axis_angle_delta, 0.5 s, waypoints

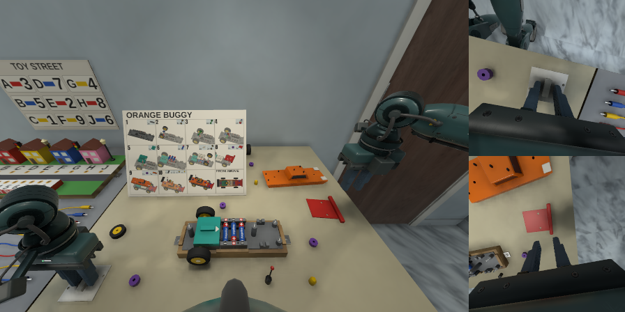R 420 -318 134, 1 0 -100, 2 -100 0, 25. L 246 337 18, -16 0 -99, -2 100 0, 26. Base. Head 0 35. Camera 117 0 442, 82 0 -57, 0 -100 0

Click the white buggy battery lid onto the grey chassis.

right position: 0.0 0.0 0.0
left position: 0.0 0.0 0.0; rotation: 0.03 1.00 0.08 0.2; gripper: 0.0
base: 0.0 0.0 0.0
head: 0.2 0.0
